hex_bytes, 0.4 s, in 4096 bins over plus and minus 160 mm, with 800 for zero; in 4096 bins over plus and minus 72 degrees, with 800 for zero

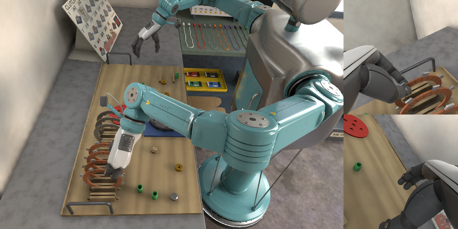R -65 580 945, 0 100 0, -89 0 -46, 79, tips 15 0 124, 24 94 125, 6 94 125. L -126 578 334, -38 92 -2, -5 0 100, 0, tips 16 -40 124, 17 -53 125, 7 -44 70. Base. Camera 1552, 6 72 69, 100 -8 0

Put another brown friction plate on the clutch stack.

8008008008008008002DD80080080080080080080080080083C7FC762800800800FFF8008008008008008008007FF7D6800800800
